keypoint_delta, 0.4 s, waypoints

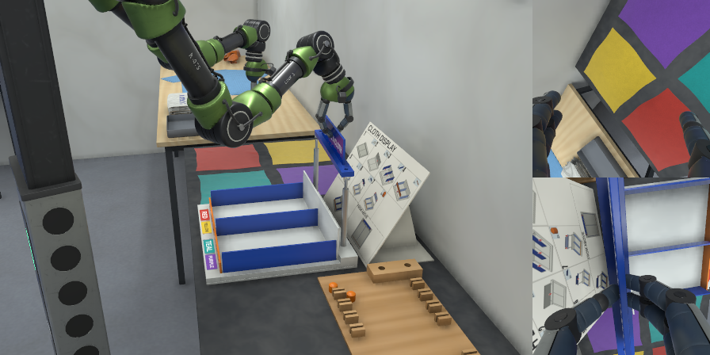R 173 475 1367, -7 100 -2, -99 -7 -13, 0, tips 0 -8 145, 12 9 146, -12 9 146. L -6 501 1876, 34 87 37, -58 50 -64, 126, tips 0 75 145, 12 -74 147, -12 -74 147. Base. Camera 795, -1 41 91, 100 2 0

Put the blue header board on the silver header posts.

R497502516505500501496499498t500520490i500482491m500481491 L500500500 B500500500
